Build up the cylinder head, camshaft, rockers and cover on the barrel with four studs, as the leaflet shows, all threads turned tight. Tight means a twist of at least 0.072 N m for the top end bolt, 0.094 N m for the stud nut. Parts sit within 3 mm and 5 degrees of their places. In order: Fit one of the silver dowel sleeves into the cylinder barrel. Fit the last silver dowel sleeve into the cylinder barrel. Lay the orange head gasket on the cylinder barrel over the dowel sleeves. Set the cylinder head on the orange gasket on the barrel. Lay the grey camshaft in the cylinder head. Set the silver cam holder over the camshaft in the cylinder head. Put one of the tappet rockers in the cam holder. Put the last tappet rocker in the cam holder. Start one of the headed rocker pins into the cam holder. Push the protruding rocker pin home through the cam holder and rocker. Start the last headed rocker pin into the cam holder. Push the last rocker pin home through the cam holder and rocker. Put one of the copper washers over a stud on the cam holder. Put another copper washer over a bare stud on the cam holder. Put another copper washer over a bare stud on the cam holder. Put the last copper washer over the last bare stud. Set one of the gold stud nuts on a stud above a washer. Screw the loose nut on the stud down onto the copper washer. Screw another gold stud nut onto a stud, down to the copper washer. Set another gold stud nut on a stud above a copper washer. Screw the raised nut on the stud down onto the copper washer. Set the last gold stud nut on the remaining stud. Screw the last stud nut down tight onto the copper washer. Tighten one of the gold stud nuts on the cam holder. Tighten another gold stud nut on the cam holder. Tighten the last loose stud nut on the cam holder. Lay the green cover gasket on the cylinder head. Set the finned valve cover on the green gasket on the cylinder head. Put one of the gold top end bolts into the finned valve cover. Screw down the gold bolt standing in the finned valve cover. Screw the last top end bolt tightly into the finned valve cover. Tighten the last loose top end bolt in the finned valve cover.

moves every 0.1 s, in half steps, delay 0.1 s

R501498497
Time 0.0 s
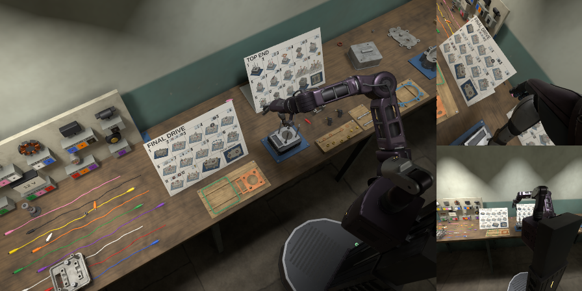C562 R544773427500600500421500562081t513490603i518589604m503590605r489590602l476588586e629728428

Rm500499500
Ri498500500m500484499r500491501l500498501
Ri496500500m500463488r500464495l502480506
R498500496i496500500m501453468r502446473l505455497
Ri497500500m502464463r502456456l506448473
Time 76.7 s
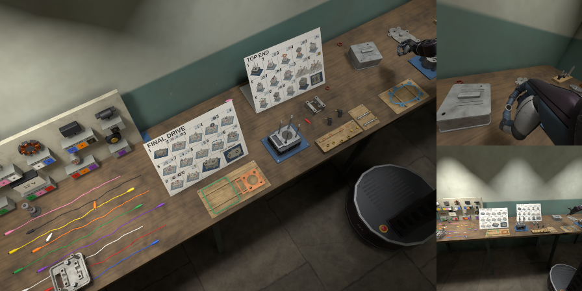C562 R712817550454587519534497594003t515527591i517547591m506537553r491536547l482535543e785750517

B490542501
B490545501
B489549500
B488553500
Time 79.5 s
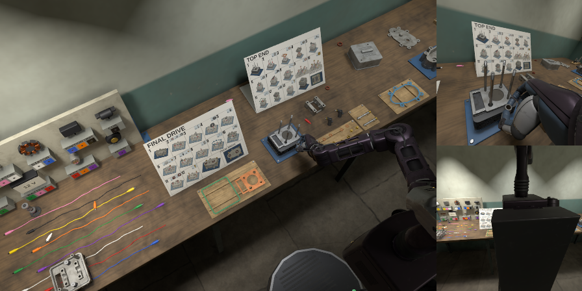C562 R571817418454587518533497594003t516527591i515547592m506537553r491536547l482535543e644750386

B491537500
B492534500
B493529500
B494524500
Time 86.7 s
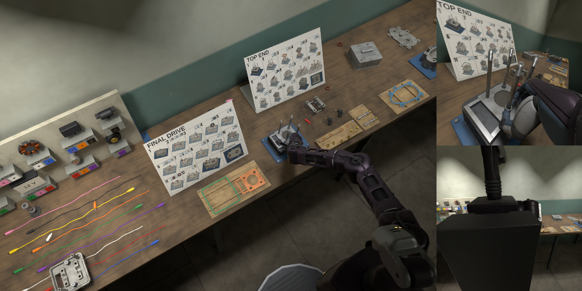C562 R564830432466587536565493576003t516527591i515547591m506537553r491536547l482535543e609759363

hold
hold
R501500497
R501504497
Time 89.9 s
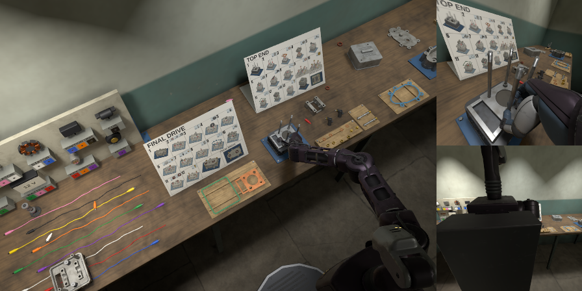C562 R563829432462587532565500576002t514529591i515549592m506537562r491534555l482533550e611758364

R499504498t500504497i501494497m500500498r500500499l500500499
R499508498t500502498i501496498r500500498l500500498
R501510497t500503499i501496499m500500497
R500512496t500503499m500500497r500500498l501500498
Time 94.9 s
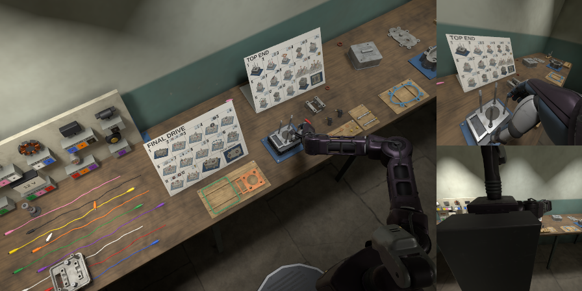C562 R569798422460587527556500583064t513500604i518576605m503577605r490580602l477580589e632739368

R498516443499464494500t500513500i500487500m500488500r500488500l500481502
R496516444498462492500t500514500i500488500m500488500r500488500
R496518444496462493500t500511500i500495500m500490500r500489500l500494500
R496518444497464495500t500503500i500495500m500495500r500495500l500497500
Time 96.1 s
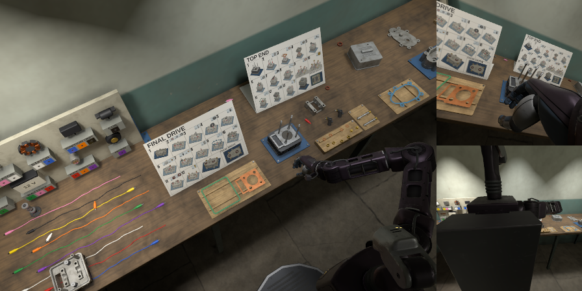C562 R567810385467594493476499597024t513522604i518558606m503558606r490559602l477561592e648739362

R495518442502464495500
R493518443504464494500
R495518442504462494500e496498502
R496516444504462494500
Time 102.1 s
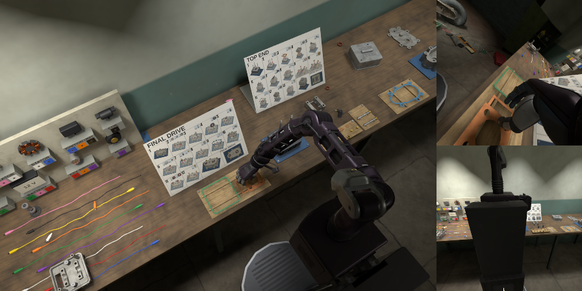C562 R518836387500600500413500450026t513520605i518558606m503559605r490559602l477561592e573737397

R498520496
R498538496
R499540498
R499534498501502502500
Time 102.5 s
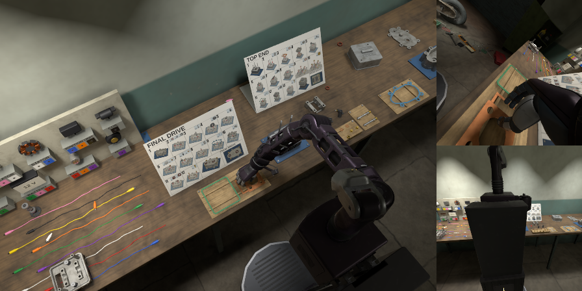C562 R517841387500600500413500451026t513520605i518558606m503559605r490559602l477561592e573742396

R499526498e511532495
R500520500e509526495
Re501514497
R500502496
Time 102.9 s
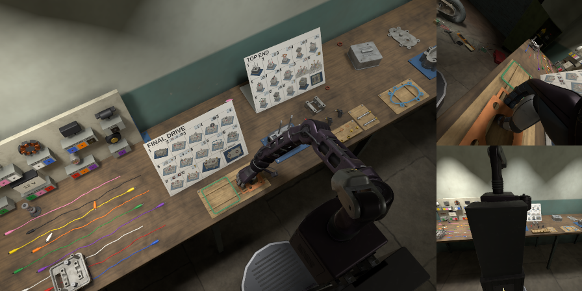C562 R517847387500600500413500451026t513520605i518558606m503559605r490559602l477561592e573748394

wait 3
R499500498
Rt500506500i500493500m500495500r500495500l500495500
hold
Ri500493500m500494500r500495500l500495500
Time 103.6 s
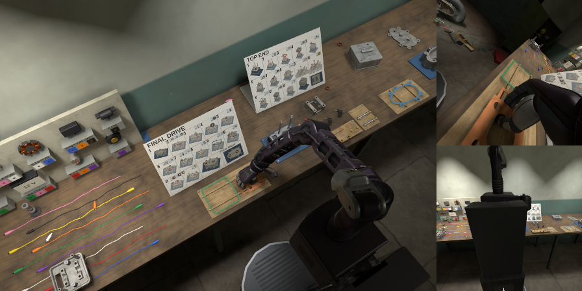C562 R517847387499600500413499451024t513521605i518558606m503558605r490558602l477560592e574749394

Rt500501500m500494500r500495500l500495500
Ri500498499m500497500r500495500l500495500
Rt501506498i500495498m500500499r500493500l500493500
Rt501512497i500494498m500500499
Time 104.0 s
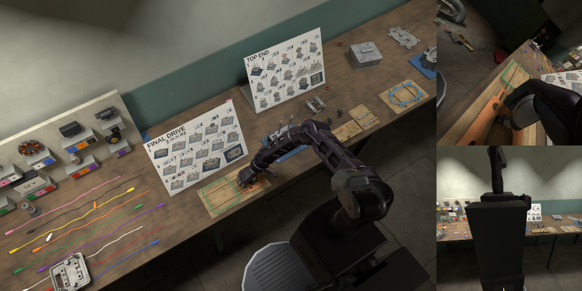C562 R517847387499600500413499451017t512523605i518553606m503552606r490552602l477553592e574749394

Rm500499499r500498499
Rr500497499
Rt499502499m500498499l500499500
Rr500498499l500499500
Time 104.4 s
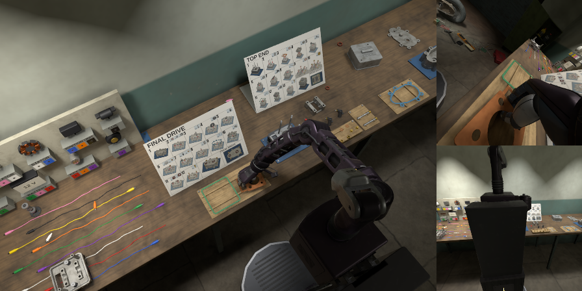C562 R517847387499600500413500451006t513532603i518549605m503551605r489548602l477548592e574749394

Rr500498499l500499500
hold
Rt500502500m500501501
hold
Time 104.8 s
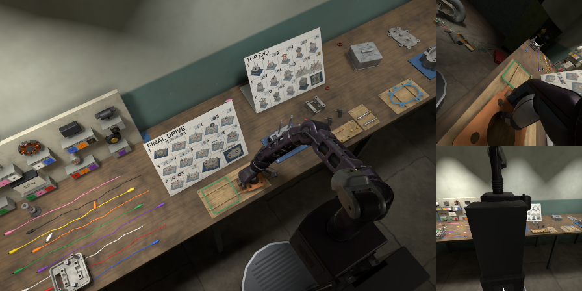C562 R517847387499600500413499451007t512530603i518548605m503550604r489547602l477547592e574749394

hold
R500498496
Rm500499500l500499500
hold
R499498498
R499496498t500503499i500498500
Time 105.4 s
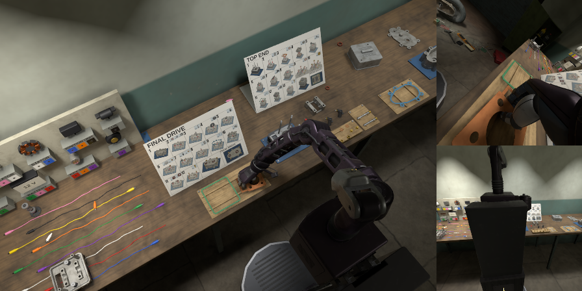C562 R517847387499600500413499451006t512530604i518548605m503549604r489547602l477547592e574749394

R499482498m500501500
R503464501
R515442517502498499500i499497499l500499500
R531424534504496500500
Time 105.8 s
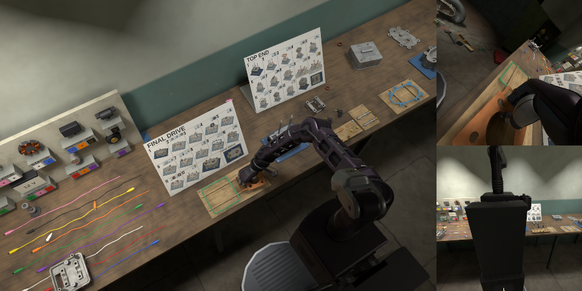C562 R518843387499600500413499451006t512530603i518548605m503549604r489547602l477546592e574745396

R540414543506494499500
R542410546506494499500t500504499
R542410548505494497500t501505499i500497499m500500501r501498499
R543410550505494497500i500496499
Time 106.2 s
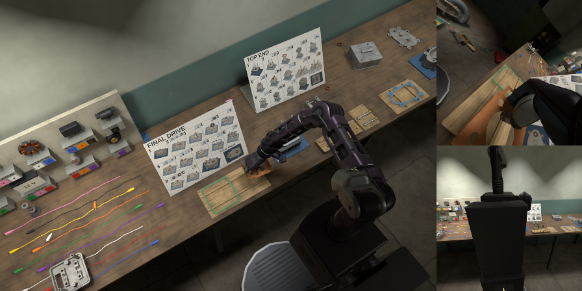C562 R525826396499600504414501448006t512530603i517548605m503549604r489547602l477546592e582728400

R544416551506496499500t500505499m500499500
R549422556506496499500r500499500e568454501
R554434562508494498500m500499499e570476500
R561450570510492497500t500504499l500499500e573496498
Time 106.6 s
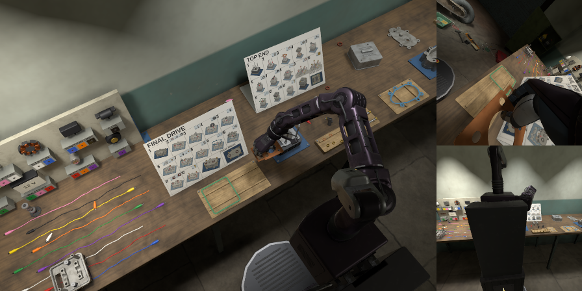C562 R536807408500600509416504445003t513532603i517547605m503548604r490546601l477545592e596715402

R566468576511492499500r500498499e569516498
R568484580509492500500e560536499
R570494579509492500500e551548499
R565498575511492499500e540544495
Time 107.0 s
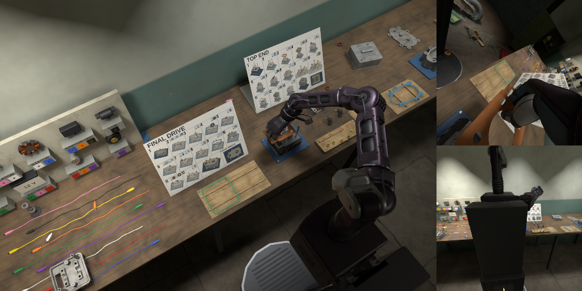C562 R550800425499599516420509441001t513533603i517546605m503547604r490546602l477545592e611718401

R541498544e519524497
R513498512e503508501
Re502500499
hold
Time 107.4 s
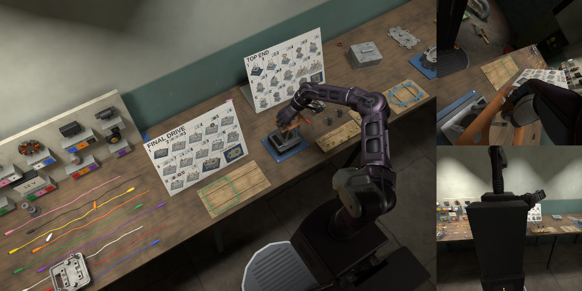C562 R560799436499598520422511438001t513533603i517546605m503547604r490546601l477545592e616724401

hold
R499510498501500506500m500501501
R499520498499500512500
R499522498498502514500t499503499
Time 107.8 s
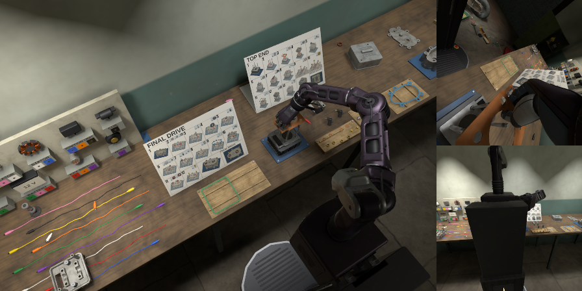C562 R559800436497598520422510438001t513533603i517546605m503547604r490546601l477545592e617725401

R499520498501502515500
R499512498l500499500
Rt500503499
Rm500499500
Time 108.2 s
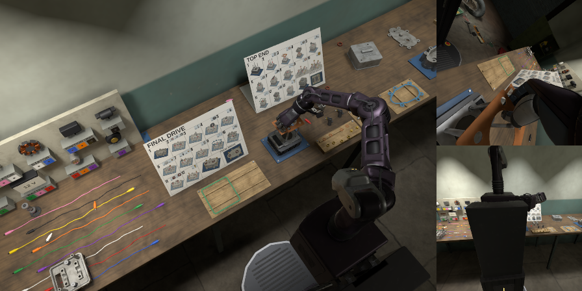C562 R559805436488597520421503439001t512533603i517546605m503547604r490546601l477545592e619730400

Rt500501500i500498500m500501500
R500500496
R502504495499498503500m500501500
R502510495500498504500
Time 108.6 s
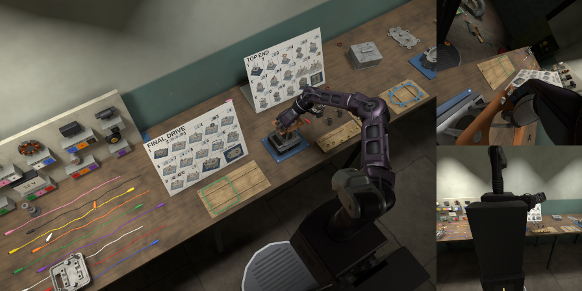C562 R559805436488597520421503439002t512532604i517547605m503547604r490546601l477544592e619730400

R501512497500498504500i500497499
R498512496
R498514496
R499514498m500502501
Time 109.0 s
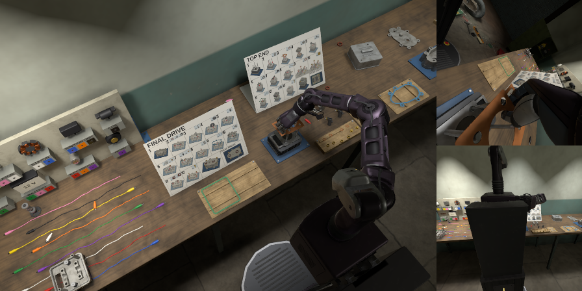C562 R559808436485597519422500438002t512532604i517546605m504546604r490546601l477544592e619732400

R498512496
R498512496t501503499
hold
hold
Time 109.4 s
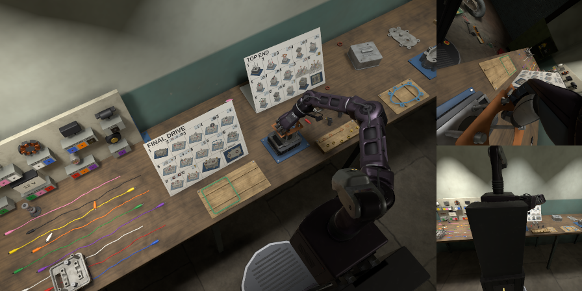C562 R559811436485597519422500438002t512532604i517546605m504547604r490546601l477544592e618734400

Rt500502500m500501501
hold
R501500497502500499500i500498500r500499500
R504506498503504492500t500501500i500499500m500500499r500499500
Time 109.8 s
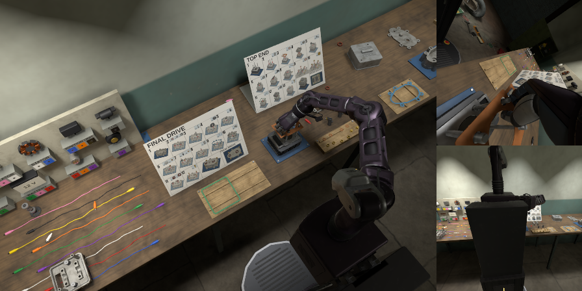C562 R559811436485597519422500438002t513532604i517546605m504547605r490546601l477544592e618735400

R507512501503506483500t500500499i500501500m500501500r500501500l500501500
R505512502503506480500t500497499i500502499m500504499r500503500l500503500
R508512503502506481500t500495499i500505499m500506500r500505500l501503499
R508514503502506481500t500483501i500519499m500518501r500515500l501522499
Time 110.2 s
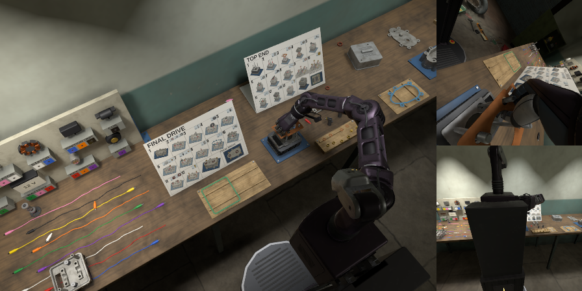C562 R560813436496598522420509441004t512532603i517549605m504548604r489548602l476546592e615733401

R508514503502508481500t500472501i500533498m500526501r499530499l502532498e484504504
R504512500502506481500i500529498m500522501r500529497l502532497
R504510498502506481500i500515499m500518499r501522497l502516497
R501508497503506483500i500500501m500512499r501504500l500503499e485502501
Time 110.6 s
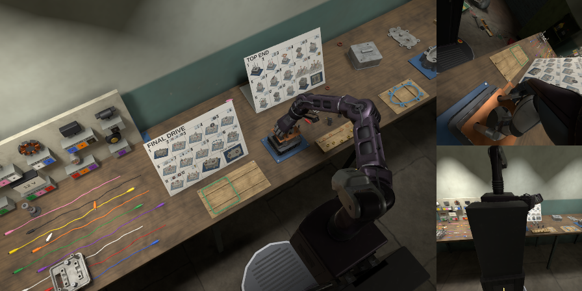C562 R562817437510597522419521445054t512508605i518578604m504571605r489575602l477577591e611733401

R502510499503506483500m500503500r500496502l499498501e488510499
R502512499502506481500i500496501m500498500e482512500
R502512499502506481500e478506500
R500510500502506481500e474510502
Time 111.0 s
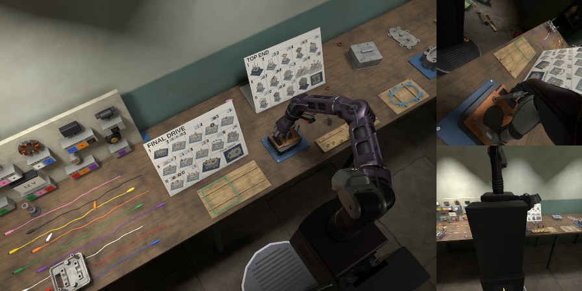C562 R563819438524594522421533449064t512502604i517578605m504579605r489578602l477579590e607734402

R499510498502506481500e476514501
R499510498502506481500
R499508498503506483500
R499504498501504488500
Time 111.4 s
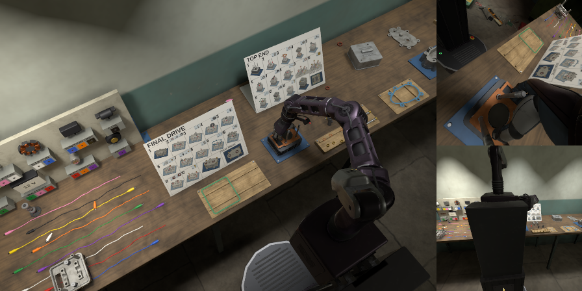C562 R564822438538590522424544453063t512502604i517577605m504578605r489577602l477579590e602736402

hold
hold
Rt500495500i500505500m500504500r500505500l499504498
Rt500492500i500508500m500507500r500508500l499506497
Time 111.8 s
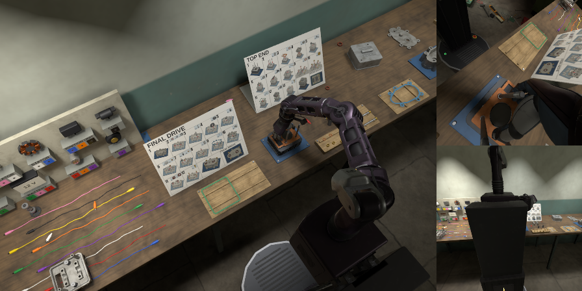C562 R564822438543588521425548454063t512502604i517577605m504578605r489578602l477579590e599737402

hold
hold
hold
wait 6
R495492494
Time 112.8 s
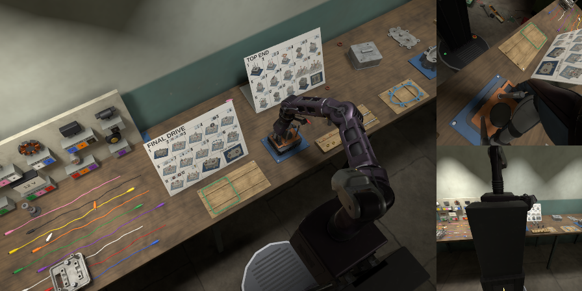C562 R564822438543588521425548454079t512494604i518585605m503584605r489585602l477582589e599737402

R491486491
R489482492
R488480490
R488470490e512490501
